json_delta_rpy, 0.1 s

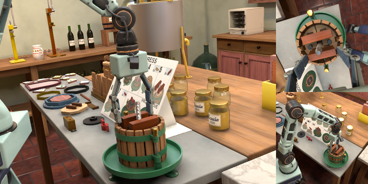R 455 11 173, 0 0 -100, -91 -41 0, 96. Base. Camera 426 -911 493, 5 96 -27, 99 -8 -9

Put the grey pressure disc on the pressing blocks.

{"arm": {"position": {"x": 0.0, "y": 0.0, "z": 9.1}}}
